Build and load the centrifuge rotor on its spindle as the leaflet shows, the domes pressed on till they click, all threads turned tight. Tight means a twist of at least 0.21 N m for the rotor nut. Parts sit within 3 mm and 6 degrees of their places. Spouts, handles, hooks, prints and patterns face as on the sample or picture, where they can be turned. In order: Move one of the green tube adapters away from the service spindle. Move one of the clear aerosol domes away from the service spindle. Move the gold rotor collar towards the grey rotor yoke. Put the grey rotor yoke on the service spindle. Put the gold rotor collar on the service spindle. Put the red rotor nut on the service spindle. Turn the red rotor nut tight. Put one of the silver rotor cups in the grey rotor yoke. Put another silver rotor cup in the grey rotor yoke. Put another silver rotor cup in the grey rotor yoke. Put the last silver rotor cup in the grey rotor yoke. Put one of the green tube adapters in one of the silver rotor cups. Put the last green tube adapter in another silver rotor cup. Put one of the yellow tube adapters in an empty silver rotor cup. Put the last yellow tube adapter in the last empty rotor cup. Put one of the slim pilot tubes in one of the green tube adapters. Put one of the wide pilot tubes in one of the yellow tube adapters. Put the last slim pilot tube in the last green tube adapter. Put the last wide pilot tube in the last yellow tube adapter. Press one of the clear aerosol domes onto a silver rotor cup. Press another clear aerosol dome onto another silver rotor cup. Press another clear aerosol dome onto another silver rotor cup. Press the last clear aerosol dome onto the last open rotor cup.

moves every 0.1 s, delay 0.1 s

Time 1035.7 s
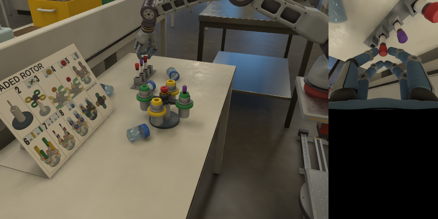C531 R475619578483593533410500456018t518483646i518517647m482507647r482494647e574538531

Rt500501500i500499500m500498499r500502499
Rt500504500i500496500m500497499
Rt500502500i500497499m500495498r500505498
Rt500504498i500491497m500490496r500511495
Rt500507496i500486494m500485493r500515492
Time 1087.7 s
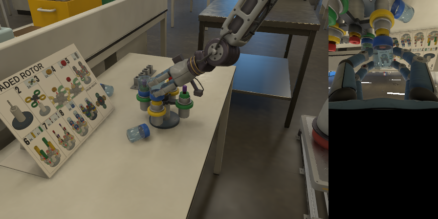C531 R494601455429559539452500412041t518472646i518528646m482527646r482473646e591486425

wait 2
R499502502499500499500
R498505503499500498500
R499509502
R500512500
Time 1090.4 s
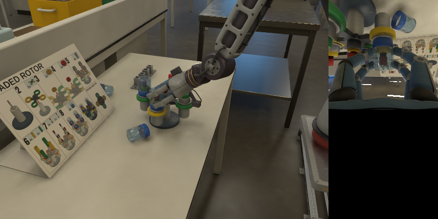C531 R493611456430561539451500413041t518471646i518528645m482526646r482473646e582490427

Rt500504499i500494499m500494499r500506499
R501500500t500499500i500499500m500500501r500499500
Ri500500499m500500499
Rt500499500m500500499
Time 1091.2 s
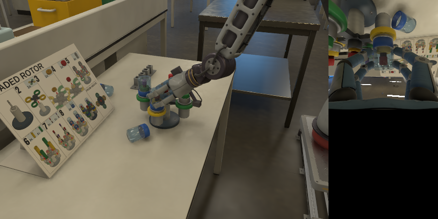C531 R494611456430561539451500413048t518468646i518532645m482530646r482470646e582490427

Ri500506501m500509500r500492500
Rt500498501m500504501
R500493500m500500501r500499501
R500482501
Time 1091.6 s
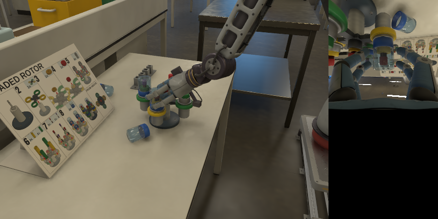C531 R494611456430561539452500413061t518462646i518539646m482540647r482461646e583490427

R500472501m500499500
R500467500
R495461497
R487458492
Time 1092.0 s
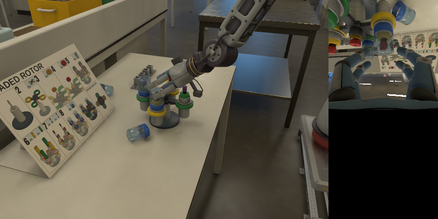C531 R493599456430560539452500413061t518461647i518539646m482539647r482460647e595484425

R477465485
R469478479500500499500
R473493482499498496500
R483503489497495493500
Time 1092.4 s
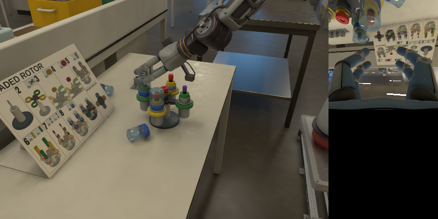C531 R483586449431561538452500412061t518461647i518539646m482539647r482461647e595484422

R490507495496494492500
R492508496496494492500
R492508495496494492500
R493508496497494492500
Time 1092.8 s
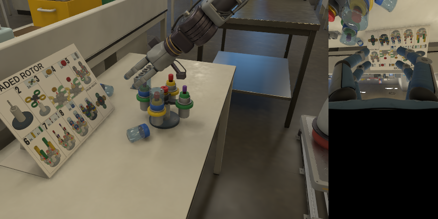C531 R478589446436571528460500408061t518461647i518539646m482539647r482461647e592485424

R495506498498494492500
R497506498497494492500
R498506499497494492500
R498506499497494492500
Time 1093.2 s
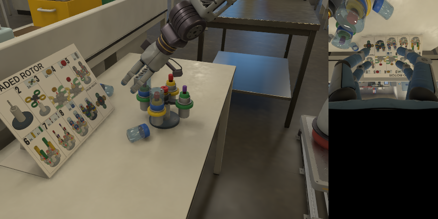C531 R476592445442579520468500405061t518461647i518539646m482539647r482461647e588487426

R497506498497494492500
R496509498497491488500
R495515498497487482500
R494518497497484478500
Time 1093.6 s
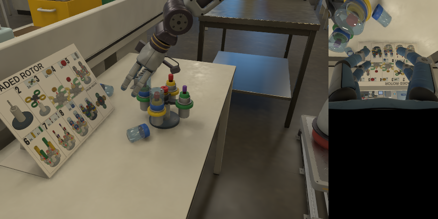C531 R475595444454588510479500402061t518461647i518539646m482539647r482461647e582491428

R494519497497483476500
R495520499499482476500
R496522500501482475500
R497521500503483475500
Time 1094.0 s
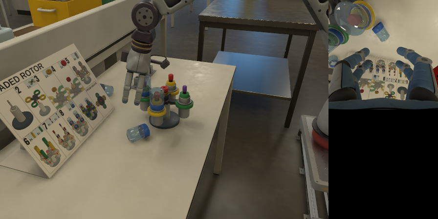C531 R473604443486599499505500400061t518461647i518539646m482539647r482461647e564504431

R498522500504483475500
R498521499506483476500
R498522498508483477500
R498523498509483477500
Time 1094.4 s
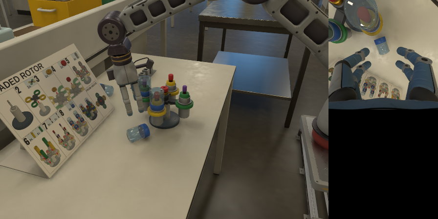C531 R473614443522597507531500405061t518461647i518539646m482539647r482461647e547525429

R498527498511484477500
R499527499510486481500
R500523499507491489500
R500516500503496495500
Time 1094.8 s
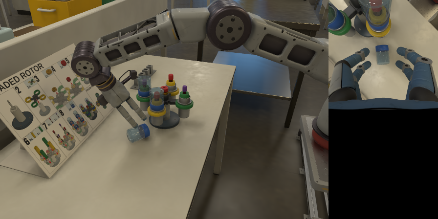C531 R473624443546585527551499414061t518461647i518539646m482539647r482461647e535549423

R500508500
hold
R500500500
hold
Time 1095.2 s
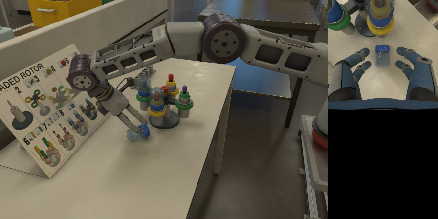C531 R473627443548583529553499415061t518461647i518539646m482539647r482461647e535551423

hold
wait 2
R499509500501499500500
R499519500
R499526500
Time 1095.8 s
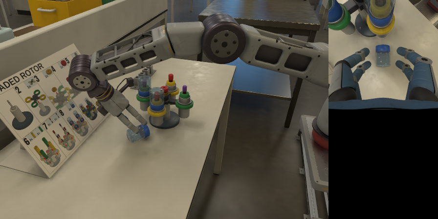C531 R473630443548583530554500416061t518461647i518539646m482539647r482461647e534553423

R499526500500500501500t500502500i500498501m500498500r500502500
R499522500t500505500i500495501m500495500r500505500
R499514500i500495500
R500508500t500505500i500495500m500495500r500505500
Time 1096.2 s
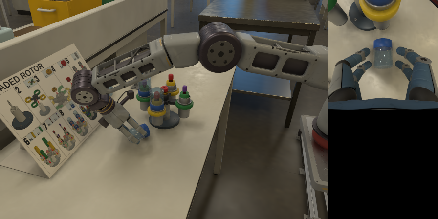C531 R473640443547583530554500416055t518465647i518536647m482536647r482463647e533558423

Rt500505500i500495500m500495500r500505500
Rt500505500i500495500m500495500r500505500
Rt500506500i500495500m500495500r500506500
Rt500502500i500495500m500494500r500506500
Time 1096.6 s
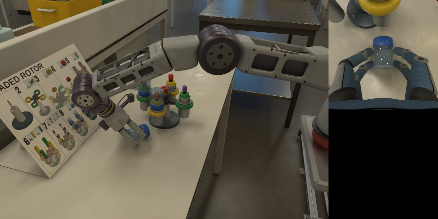C531 R473641443547583530554500416045t518470647i518531647m482531647r482469647e533558423

Rt500500499i500500499m500499500r500506500
Rt500505499i500494499m500494499r500505499
Rt500513497i500485496m500485496r500515496
Rt500519495i500475493m500475492r500523492
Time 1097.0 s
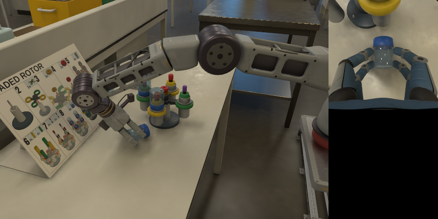C531 R473641443547583530554500416042t518471647i518530647m482529647r482472647e533558423

Rt500519494i500473491m500473491r500525491
R500499500m500474491
R500490500m500475491
R500479500500500501500
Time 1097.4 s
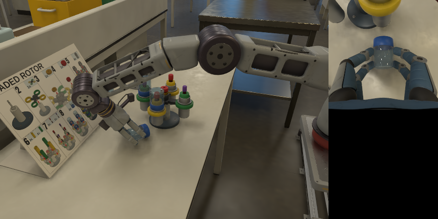C531 R473641443547583530554500416040t518473647i518529646m482528646r482473646e533557423

R500468500498504503500
R500462501496508505500
R501458502495513509500
R501459501494518513500
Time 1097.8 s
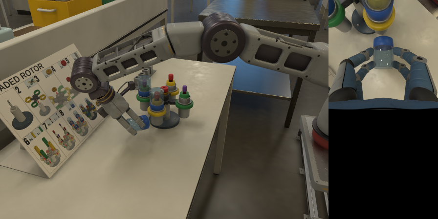C531 R473629443545586525549500413040t518473647i518529646m482527646r482473646e535549424

R502461502494521516500
R502464503495523517500
R505464502496524518500
R508465504497523519500
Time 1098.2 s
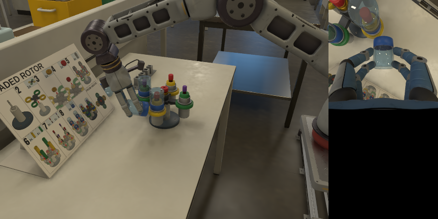C531 R473610443526596505516501401040t518473647i518528646m482527646r482473646e549521431

R513466506499523519500
R516469508501523518500
R519471509503523518500
R521473510504523518500
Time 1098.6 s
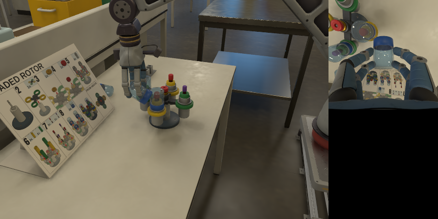C531 R478596446499600501480501402040t518473647i518528646m482527646r482473646e570499431

R524476511506523518500
R526480512508523517500
R528483513509523516500
R529486514510524515500
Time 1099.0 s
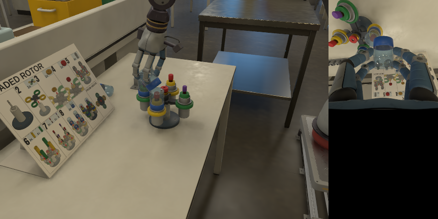C531 R488586451475596516447500415040t518473647i518528646m482527646r482473646e591486428

R529490514512524514500
R529494514513523512500
R528499514514523511500
R528503514515523511500
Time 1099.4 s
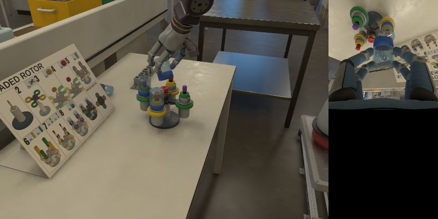C531 R501582458467585542422500438040t518473647i518528646m482527646r482473646e603481423

R528510514516523510500
R527517514517523509500
R522529512516521507500
R517538510513517505500
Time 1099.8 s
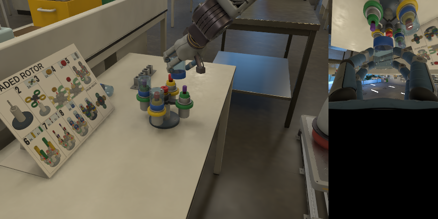C531 R513588464476567570405500467040t518473647i518528646m482527646r482473646e597483420

R510535506508510502500
R504524502503504501500
R502512500
R501504500500501500500
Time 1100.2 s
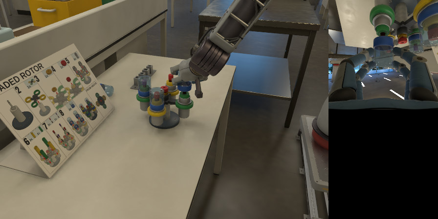C531 R518600467484559579402500480040t518473647i518528646m482527646r482473646e586488419

R500500500
hold
hold
hold
hold
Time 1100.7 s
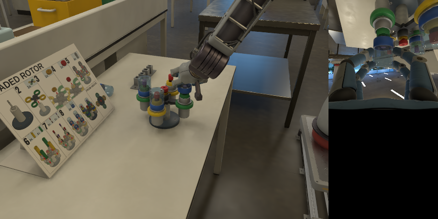C531 R518601467484559579402500480040t518473647i518528646m482527646r482473646e585489419

R500502500498500499500
R500505500497500498500
R501509500
R501512500
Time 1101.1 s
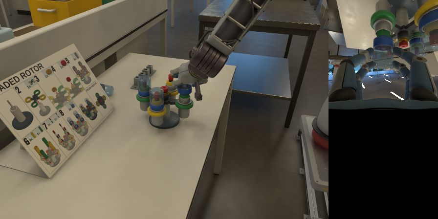C531 R518603467485561578402501480040t518473647i518528646m482527646r482473646e584489420

R500513500
R500512500
R500507499
hold
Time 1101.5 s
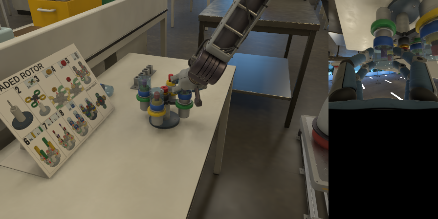C531 R518607467485561578402501480040t518473647i518528646m482527646r482473646e581491419

R500500500
hold
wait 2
R500505500
R500511500
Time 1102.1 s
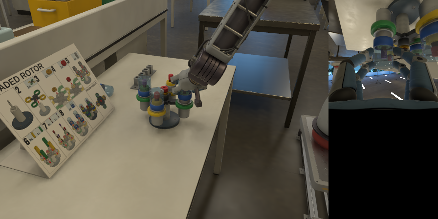C531 R518608467485561578402501480040t518473647i518528646m482527646r482473646e580491419

R500514500
R500513500
R500514499
R500517500
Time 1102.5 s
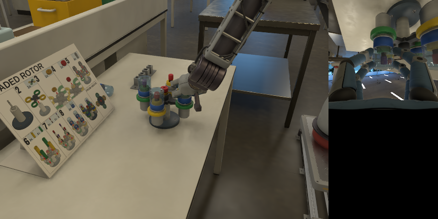C531 R518611467485561578402501481039t518473646i518528646m482527646r482473646e577493419

R500517500
hold
hold
R500508501
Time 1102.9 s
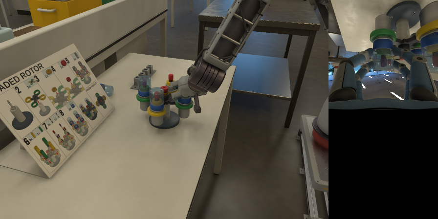C531 R518612467485561578402501481039t517473646i518527645m482527646r482473646e576494419

R501503501
R501500500
R501498500
R501498500
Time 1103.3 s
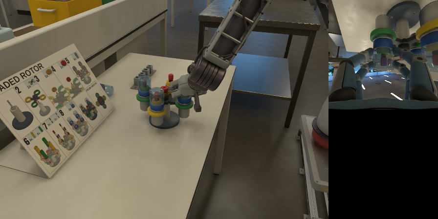C531 R518612466485562577402501481039t518473646i518528646m482527646r482473646e578493419

Rt500514496i500481495m500481495r500519494
R500498500t500505499i500493499m500494499r500507499
Rt500499500i500499500m500501500r500499500
Ri500500499
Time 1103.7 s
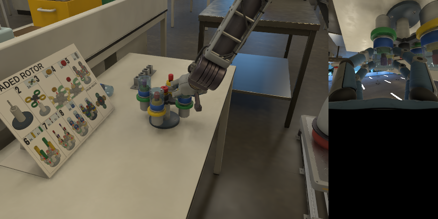C531 R518611467485562577402501480041t518472647i518529646m482529647r482472647e578493419

Rt500499500
Ri500500499m500500499r500500499
Rt500497500i500502500m500502500r500498500
Rt500493500i500507501m500507500r500492500
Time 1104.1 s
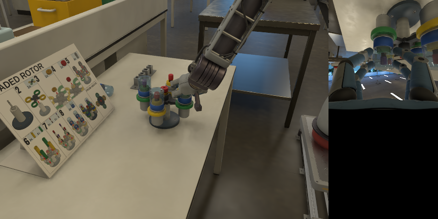C531 R518611467485561578402501480045t518470647i518531646m482530646r482470646e578493419

Rt500491500i500510501m500511500r500489500
Ri500507501m500508500r500492500
Ri500503500m500504500r500497500
R500495500
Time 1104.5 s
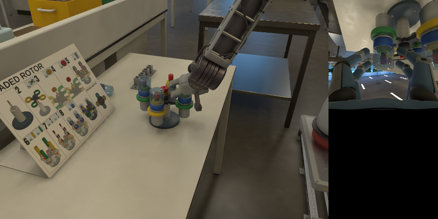C531 R518611467485561578402501480061t518461647i518539647m482539646r482461647e578493419

R500485500
R500476500
R501470501
R497467503499501500500
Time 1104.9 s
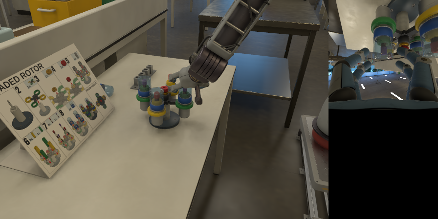C531 R518602467485561577402501480062t518461647i518539646m482539646r482461647e586488420

R490468508498503499500
R478476515495508499500
R467484523490514499500
R463492526486519499500
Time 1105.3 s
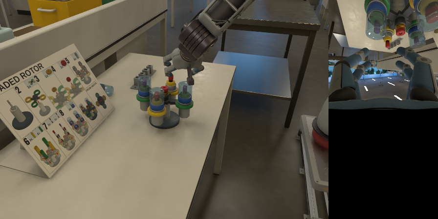C531 R509591473495568573400501492062t518461647i518539646m482539646r482461647e586488423

R465497524484522500500
R468501521483523501500
R471502521483523503500
R472504521484522505500
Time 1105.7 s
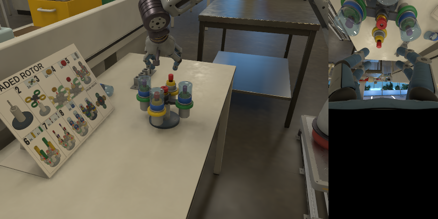C531 R496591482515584552403501526062t518461647i518539646m482539646r482461647e571499434

R472505521485522506500
R472506520485523507500
R472507520485523508500
R473507521486523510500
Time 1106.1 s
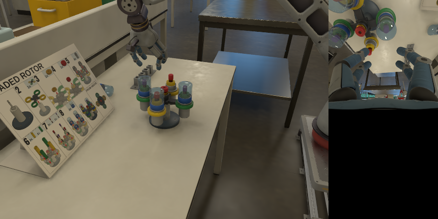C531 R484594491519595525418502557062t518461647i518539646m482539646r482461647e560513446

R474508521488523511500
R475509520489523512500
R475511519489523513500
R475510519490522515500
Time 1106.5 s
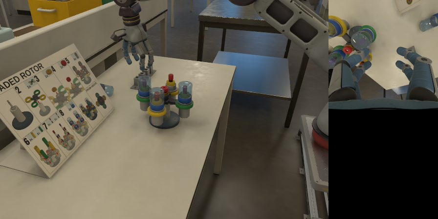C531 R473598499506600503442502582062t518461647i518539646m482539646r482461647e554525458

R475511519492522515500
R475512519493523516500
R475513518494523516500
R476513517496523517500
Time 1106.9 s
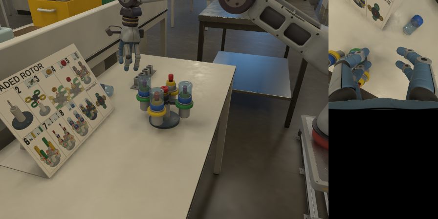C531 R461603507483598493473502596062t518461647i518539646m482539646r482461647e555531466

R476515517498523517500
R477515516499523517500
R477516515500523518500
R477518516502523518500
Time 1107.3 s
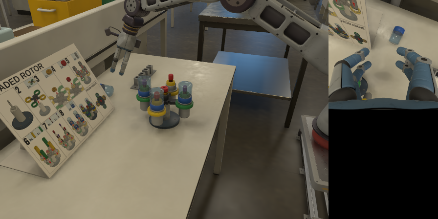C531 R450609515457590502508501600062t518461647i518539646m482539646r482461647e556529467

R475522516504523517500
R474528516505521515500
R474532516505517512500
R479532512504511508500
